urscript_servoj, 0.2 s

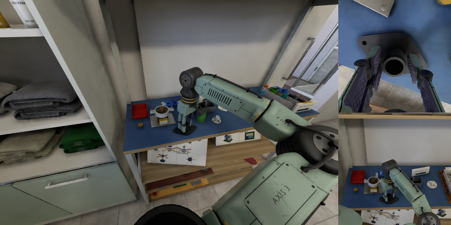R joints 67 104 -77 111 108 -97 7, 663 -70 35, 0 0 -100, 64 -77 0, 40. Torso joints 571. Camera 242 2 452, 78 2 -63, 3 -100 0
servoj([1.1656, 1.8220, -1.3409, 1.9304, 1.8885, -1.6911, 0.1199])
rq_move(169)
set_torso([0.571])

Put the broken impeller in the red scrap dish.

servoj([1.1647, 1.8268, -1.3318, 1.9248, 1.8958, -1.6990, 0.1187])
